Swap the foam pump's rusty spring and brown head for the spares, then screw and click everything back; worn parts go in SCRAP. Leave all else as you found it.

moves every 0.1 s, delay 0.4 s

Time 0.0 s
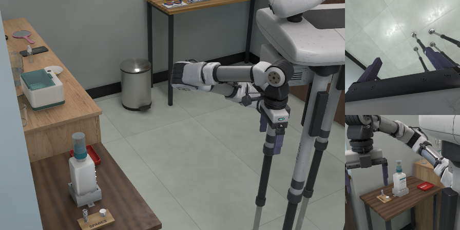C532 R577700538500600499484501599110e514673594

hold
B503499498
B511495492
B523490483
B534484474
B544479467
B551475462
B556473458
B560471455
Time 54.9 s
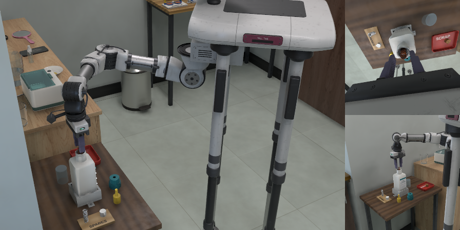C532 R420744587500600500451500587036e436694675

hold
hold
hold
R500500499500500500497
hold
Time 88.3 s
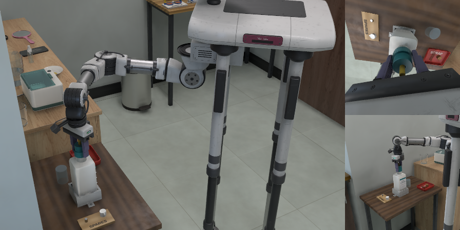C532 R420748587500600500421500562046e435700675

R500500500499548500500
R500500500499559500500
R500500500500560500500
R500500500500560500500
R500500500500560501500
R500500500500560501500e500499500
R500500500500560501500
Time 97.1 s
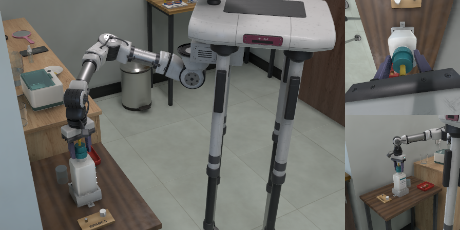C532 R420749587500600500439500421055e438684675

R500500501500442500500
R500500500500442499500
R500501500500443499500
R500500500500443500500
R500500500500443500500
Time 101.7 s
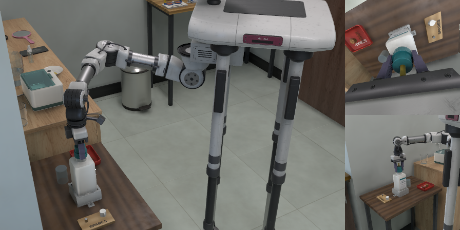C532 R420749587501600499511499401046e437689676

R501500500501519500500
R501500501501519500500
R500500501501520500500
R500500501501520500500
R501500500501520500500
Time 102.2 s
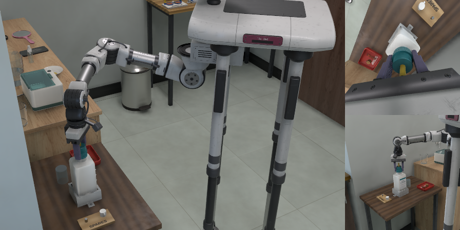C532 R420749587500600499474499403046e437687676

R501500500501520500500
R501500500501519500500
R501500500501515500500
R500500501501511500500
R500500500500498500500
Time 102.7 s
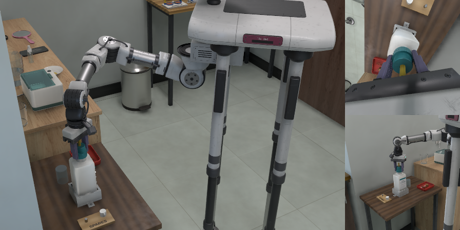C532 R420750587500600499443499418046e438684676

hold
hold
hold
hold
R499500501500503500500
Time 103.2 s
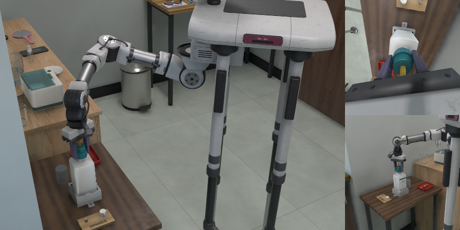C532 R420749587500600500437500422046e438684675

R499500501500506500516
R499500501500506500500
hold
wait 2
R500500500
hold
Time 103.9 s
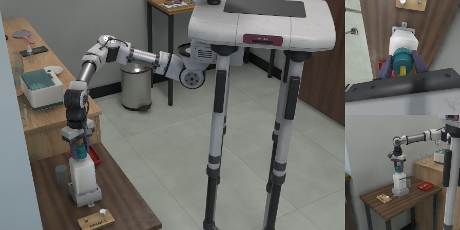C532 R420749587500600500434500425046e438684675

hold
R500491500
R500481500
R500472500
R501470498501498500482e503492498
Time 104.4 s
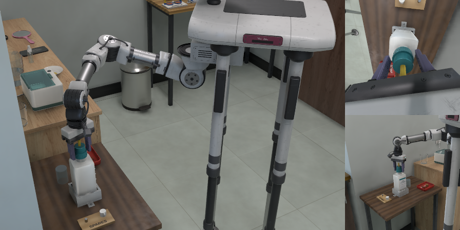C532 R420750587500600500432500427062e438684675

R507473490500487500500e501498491
R515480480500473500500e500501483
R521492471500459500500e499506474
R525504467501450500500
R524517468501446500500
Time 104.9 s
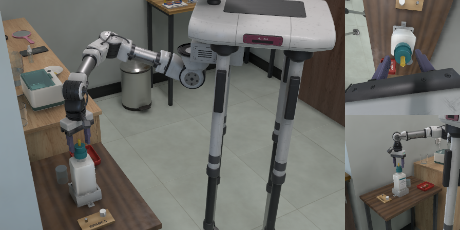C532 R420738587500600500434500425061e440680674

R521523472500446500500
R517527477500446500500
R514529481500446500500
R511532484500446499500
R509534487500445499500
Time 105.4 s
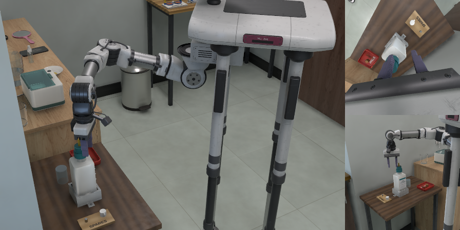C532 R431739572500600501509501400044e439686660

R508535489500445500500
R507536491500446500500
R506538492500446500500
R505540493500445499500
R504543495500445499500
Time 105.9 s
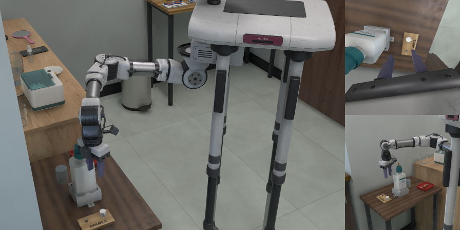C532 R438757562500600500592500461044e438698652

R503545496500447500500
R501543498499455500500
R501536499500465500500
R500522500500480500500
hold
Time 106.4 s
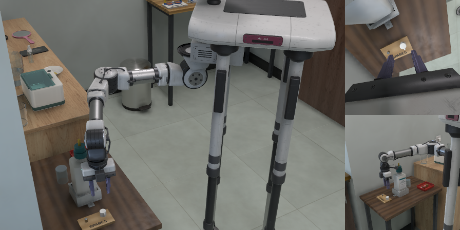C532 R440778559500600500584500554044e438710648

hold
hold
hold
hold
hold
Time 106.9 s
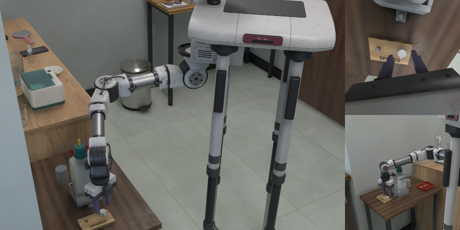C532 R440788558500600500562500578044e439715647

hold
R499511501
R498521501
R499520500
R499512500
R500505500
R500502500
